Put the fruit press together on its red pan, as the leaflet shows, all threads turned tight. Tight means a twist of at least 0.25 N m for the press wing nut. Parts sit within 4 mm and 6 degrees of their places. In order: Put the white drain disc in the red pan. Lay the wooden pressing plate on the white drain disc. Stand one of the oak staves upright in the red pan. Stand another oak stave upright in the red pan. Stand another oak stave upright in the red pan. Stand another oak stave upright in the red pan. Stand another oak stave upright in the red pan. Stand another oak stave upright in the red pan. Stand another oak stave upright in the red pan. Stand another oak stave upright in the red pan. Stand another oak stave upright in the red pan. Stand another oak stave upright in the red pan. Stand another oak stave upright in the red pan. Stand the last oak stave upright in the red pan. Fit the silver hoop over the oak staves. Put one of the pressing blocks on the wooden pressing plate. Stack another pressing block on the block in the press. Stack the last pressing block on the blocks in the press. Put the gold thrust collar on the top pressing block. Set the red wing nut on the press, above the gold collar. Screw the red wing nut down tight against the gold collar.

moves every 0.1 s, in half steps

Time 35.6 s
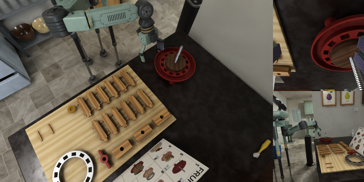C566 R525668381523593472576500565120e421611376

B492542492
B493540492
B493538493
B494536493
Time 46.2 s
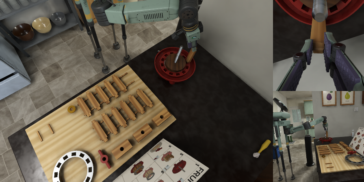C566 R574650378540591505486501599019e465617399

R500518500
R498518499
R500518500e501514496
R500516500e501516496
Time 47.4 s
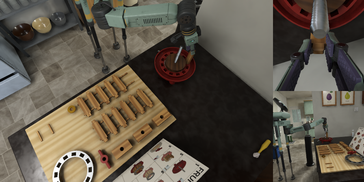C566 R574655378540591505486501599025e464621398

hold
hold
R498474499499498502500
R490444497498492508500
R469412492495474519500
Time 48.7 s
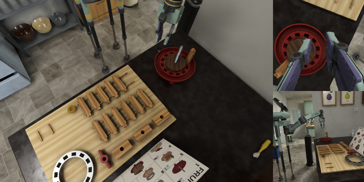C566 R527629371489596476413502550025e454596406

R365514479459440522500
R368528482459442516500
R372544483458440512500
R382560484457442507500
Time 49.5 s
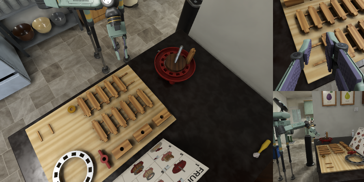C566 R481653364523564426405500470025e385622433

R418600489464448487500
R426598489467452483500
R433598489472458482500e458590654
R453584490483474487500e482542592
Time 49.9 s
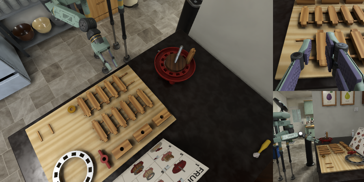C566 R469670363551544426417500444025e369651467

R474572495493488494500e495524542
R492546498e501516511
Re502506501
R499504498500500500500
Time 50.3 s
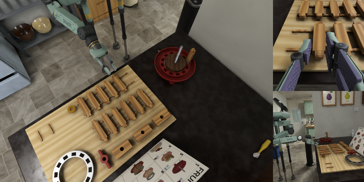C566 R465680362556540428421500439025e369655472

hold
R498502499
R498502499502500501506
R499514498
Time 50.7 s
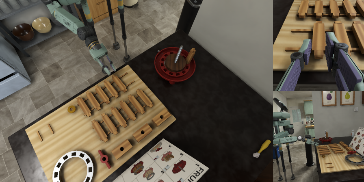C566 R465680362556541428421500439026e369655472

R500528494502500501500
R502536492
R504534493
R505528495
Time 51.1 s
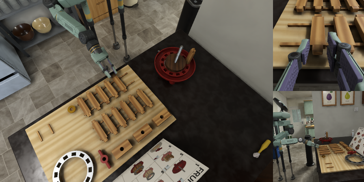C566 R466687360556541428421500439031e370659471

R505518497
R502508499
hold
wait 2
R500500500500500500469
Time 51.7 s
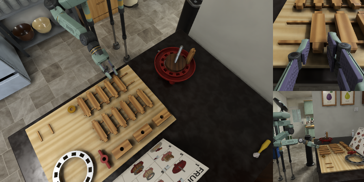C566 R466689360556541428421500439031e371662471

hold
hold
hold
hold
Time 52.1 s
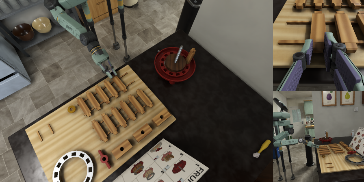C566 R466689360556541428421500439020e371662471

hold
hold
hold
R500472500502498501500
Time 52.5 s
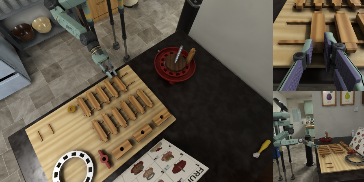C566 R466689360556541428421500439019e371662471

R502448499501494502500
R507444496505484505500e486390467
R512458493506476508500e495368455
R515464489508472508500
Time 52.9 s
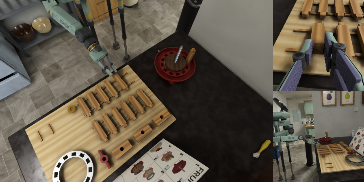C566 R467679359561546435427500431020e369642465

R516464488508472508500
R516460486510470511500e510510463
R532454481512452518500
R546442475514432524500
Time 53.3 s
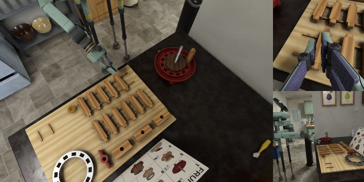C566 R470672357568553450441500419008e372637455

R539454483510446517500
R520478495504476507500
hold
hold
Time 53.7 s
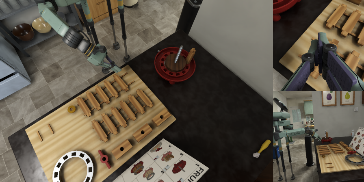C566 R476665354574563475467500405000e378636442

hold
R490516508498518493531
R479530517493534486500
R475536525492540483500
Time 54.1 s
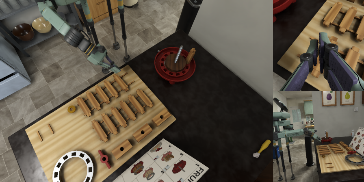C566 R474668355573559465457500410005e374638448

R477536523491538485500
R480534520491536487500
R480534520491536487500e485454550
R482530520491530487500e487494544
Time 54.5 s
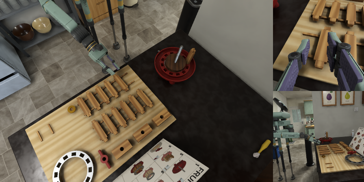C566 R470675360566549443435499424031e370632461

R487526519492526490500
R488524515492526492500e491622549
R490518508493522494500e501608537
R493508502495512497500
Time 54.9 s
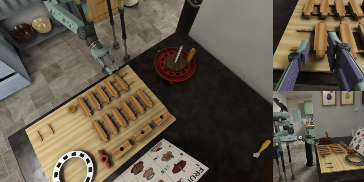C566 R468680363558542430423500437031e368650470

hold
hold
hold
R499514496
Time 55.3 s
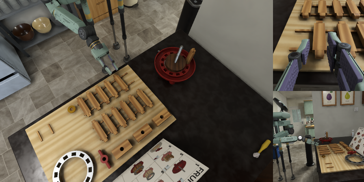C566 R467680363557541428422500438031e369652471

R500526494
R502536492
R506534493
R505526495
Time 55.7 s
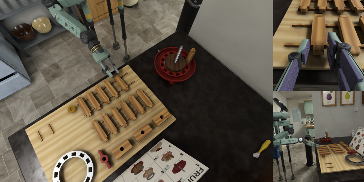C566 R468687361557540429422500438031e370657470

R503518497502500501500
hold
hold
hold
R500500500500500500469
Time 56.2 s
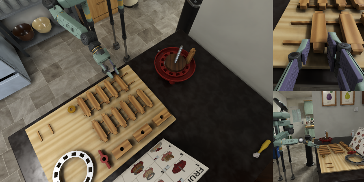C566 R468689361557541429422500438031e370659470

hold
hold
hold
hold
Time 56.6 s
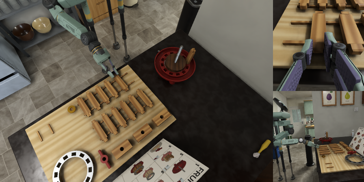C566 R468689361557541429422500438019e370659470

hold
hold
hold
R501472498500498500500
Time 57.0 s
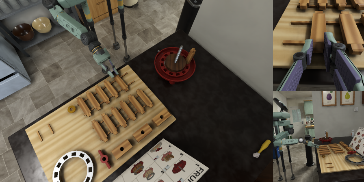C566 R468688361557541429422501438019e370659470

R502448499501494502500
R505448497503488503500
R509466496505482505500e496384466
R510476494505480505500
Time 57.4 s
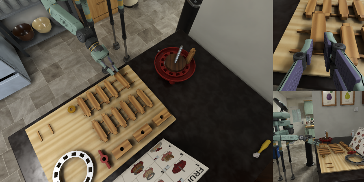C566 R469680361561544434427500432019e369641465

R510478494505480505500e515382465
R507476489505482505500e516426471
R507476489505482505500e507490481
R510476492507480506500e502522484
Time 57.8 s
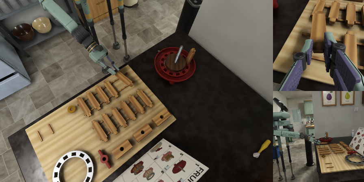C566 R471675359568550446438500422019e371625459

R517472490508472510500e509528467
R537452479511448521500e532524417
R555434471513426528500e566504366
R570426469512414534500
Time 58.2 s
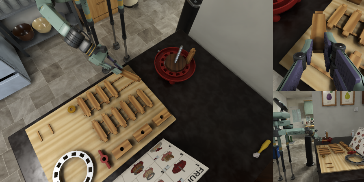C566 R479664354574564480473500404019e377629443

R576430470506416534500
R588432471499414537500
R593440475494416538500
R603448479489418536500
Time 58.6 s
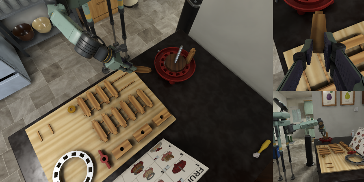C566 R496651349556581520533501406019e407619413

R607454486483418535500
R614460492477416533500
R616468499472416530500
R616476507469416525500
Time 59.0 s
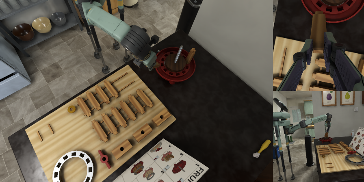C566 R519643348522593530580500440019e450610401

R616482516466416520500
R616488522463416515500
R609494524460418510500
R605500527460418504500
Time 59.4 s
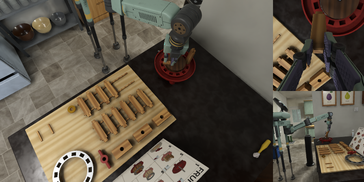C566 R542641353500599512600500496019e478605405

R601502532459414498500
R592504534463418492500
R588506535465416485500
R578506533470420482500
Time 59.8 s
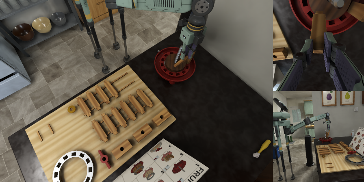C566 R559642359504599489589501546019e479602406

R567508530473424478500
R559510528477426476500
R547512527482432475500
R530512528487444478500
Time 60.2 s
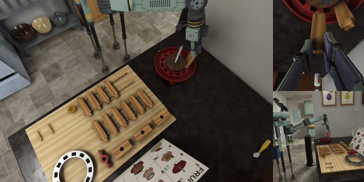C566 R572644366530594481550501587019e470606403

R514510524492460483500
R503506513496478491500
hold
R500500500
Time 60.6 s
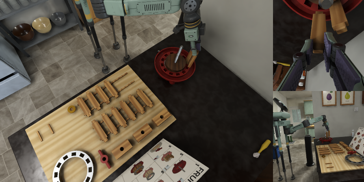C566 R573645369538591484537501593019e465609401

hold
R499504502
R500512506
R499520510499502502500
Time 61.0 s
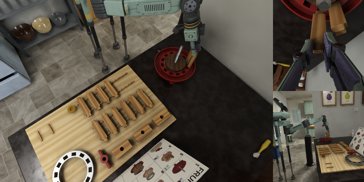C566 R573646369538591484538501593019e464609401

R499524510
R500524506
R499520502
R500518500
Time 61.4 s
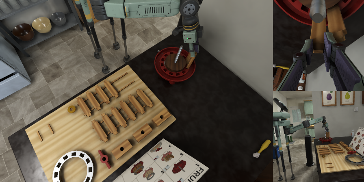C566 R573651371537591483538502592019e464611401

R500518500
R500518500
R500518500
R500514500
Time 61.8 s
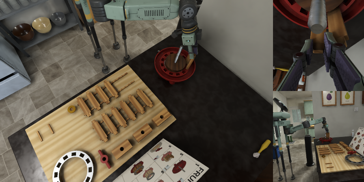C566 R573655371537591483538502592019e463613400

R500508500
hold
R500502500502500501500
hold
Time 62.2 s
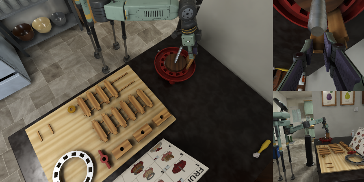C566 R573655371537591483538501592019e463613400

hold
R500504500500500500510
R500504500500500500506
hold
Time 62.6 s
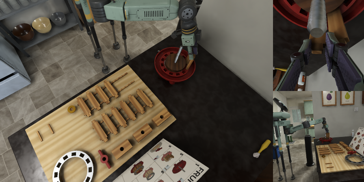C566 R573655371537591483538502592025e463613400

hold
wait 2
R496476499502504501500
R488448499501514502500
R460418494503544505500e496448515
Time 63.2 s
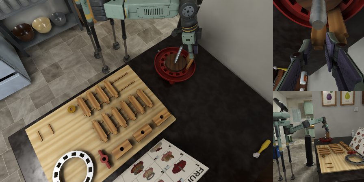C566 R572651370536592482542501591025e463610401

R432408491504574507500e490452516
R413406486508594508500e495462513
R407414484512600509500e501456519
R402430481518604509500e503452521
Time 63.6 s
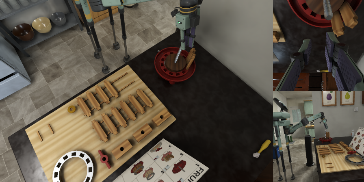C566 R559634368520594472580500560025e461601404

R398452480524602510500
R394482477531602506500
R393508474537600501500
R391530474541596492500e444514492
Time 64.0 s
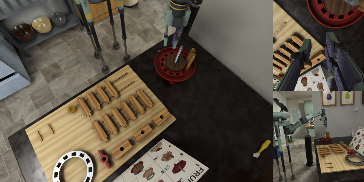C566 R536627364498599487599500484025e459597406

R387546473543594486500e416528489
R387556475540590480500
R390558478536588472500
R386562479532590465500
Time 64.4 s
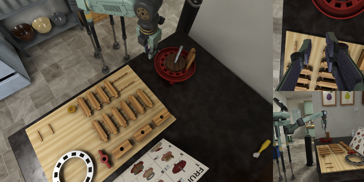C566 R513638359513598513569500427025e437605404

R389560482525586461500
R388562485517586459500
R388562487512588455500
R390562488506586454500e336586614
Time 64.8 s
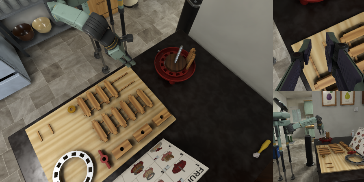C566 R490650356548588506514499401025e402621416

R387566489499588454500e348592638
R387568491489590454500e368592658
R390568492482590456500
R395570491477588461500e427598663
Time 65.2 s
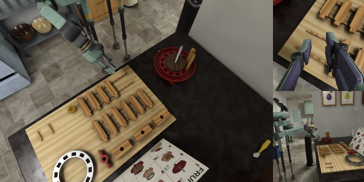C566 R467664353564568465452499412025e375639447

R404572494474582466500e454580645
R440570499479554478500e476558601
R475562502490524489500e494538546
R494542498499508498500
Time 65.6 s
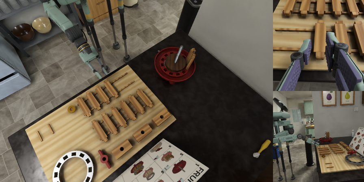C566 R454677353554550432422500438025e369652468

hold
R500502500
hold
hold
